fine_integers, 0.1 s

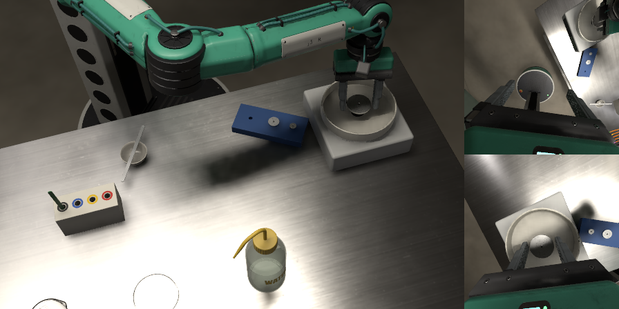R 720 -196 100, 11 -23 -97, -90 -43 -1, 56. L 501 -9 317, 0 0 -100, 0 -100 0, 110. Camera 863 -990 1097, -28 48 -83, 91 42 -6
71984,-19578,9971,25267,-16021,3313,5643,50098,-942,31706,-31398,12,29,11000

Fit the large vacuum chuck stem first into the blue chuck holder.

71832,-19580,9959,20341,-21339,2681,5643,50073,-952,31700,-31405,18,9,11000
